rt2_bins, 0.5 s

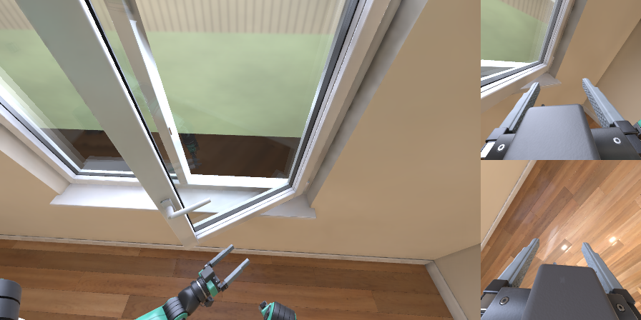R 335 25 982, 0 0 -100, 0 -100 0, 80. L 340 234 1112, 99 14 -7, 16 -88 46, 80. Base. Camera 243 66 1828, 36 57 -74, 84 -54 0

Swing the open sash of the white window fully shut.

0 128 128 128 128 128 128 0 121 145 184 75 61 182 0 128 128 128
